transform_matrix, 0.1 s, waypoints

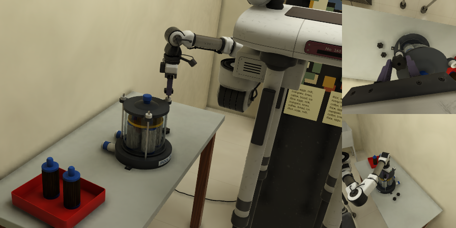R 543 -152 274, 1 -1 -100, -39 92 -1, 37. Base. Camera -6 1224 880, 32 -84 -43, -91 -40 9
matrix: -0.922 -0.388 0.006 0.543 -0.388 0.922 -0.007 -0.152 -0.003 -0.009 -1.000 0.274; gripper: 0.037
base: 0.000 0.000 0.000

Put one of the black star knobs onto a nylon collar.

matrix: -0.925 -0.379 0.006 0.543 -0.379 0.925 -0.007 -0.152 -0.003 -0.009 -1.000 0.268; gripper: 0.000
